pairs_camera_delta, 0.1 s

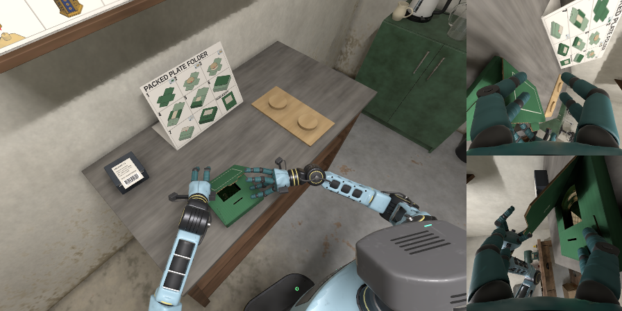R 64 102 923, -98 16 11, 18 56 81, 112, tips 18 -67 131, 19 65 130, -19 65 131, -19 -66 131. L -102 78 882, 1 -42 91, 0 -91 -42, 51, tips 19 33 131, 19 -34 131, -19 -32 131, -19 34 131. Base. Camera 1745, 0 -56 -83

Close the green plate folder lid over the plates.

R: position x=-2 y=+5 z=+7 rotation rx=-0.9 ry=-0.1 rz=-0.2 thumb thumb_x=+0 thumb_y=+1 thumb_z=+0 index index_x=+0 index_y=+32 index_z=-21 middle middle_x=+0 middle_y=+8 middle_z=-4 ring ring_x=+0 ring_y=+0 ring_z=+0 | L: position x=+2 y=+9 z=+12 rotation rx=-11.5 ry=+0.1 rz=+0.0 grip=-17 thumb thumb_x=+0 thumb_y=-8 thumb_z=+0 index index_x=+0 index_y=+11 index_z=+0 middle middle_x=+0 middle_y=+5 middle_z=+0 ring ring_x=+0 ring_y=-11 ring_z=+0 | base forward=+0 left=+0 turn_left=+0.0
